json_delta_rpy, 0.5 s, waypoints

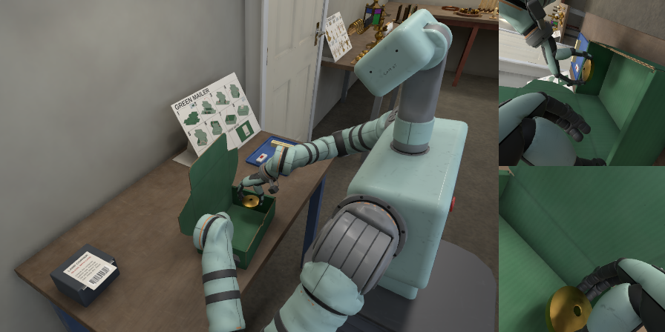R 437 -64 86, 0 0 -100, 99 17 0, 51, tips 13 7 105, 18 71 105, 3 70 105. L 422 145 129, 50 -4 -87, -17 97 -14, 31, tips 12 -18 104, 17 -61 106, 4 -61 105. Base. Camera -1 616 804, 44 -68 -58, -84 -55 0

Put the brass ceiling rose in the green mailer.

{"right": {"position": {"x": 0.0, "y": 0.0, "z": -64.7}, "rotation": {"roll": 0.2, "pitch": 0.0, "yaw": -0.1}, "grip": 0.45, "thumb": {"thumb_x": 1.0, "thumb_y": 13.6, "thumb_z": -1.1}, "index": {"index_x": -1.0, "index_y": -8.2, "index_z": -1.0}, "middle": {"middle_x": 0.3, "middle_y": -4.9, "middle_z": -0.8}}, "left": {"position": {"x": 0.0, "y": -0.5, "z": 0.1}, "rotation": {"roll": 0.1, "pitch": -0.1, "yaw": 0.0}, "grip": 0.38, "thumb": {"thumb_x": -0.3, "thumb_y": 0.1, "thumb_z": 0.0}, "index": {"index_x": 0.0, "index_y": 0.1, "index_z": 0.0}, "middle": {"middle_x": 0.0, "middle_y": 0.1, "middle_z": 0.0}}, "base": {"forward": 0.0, "left": -0.1, "turn_left": 0.0}}
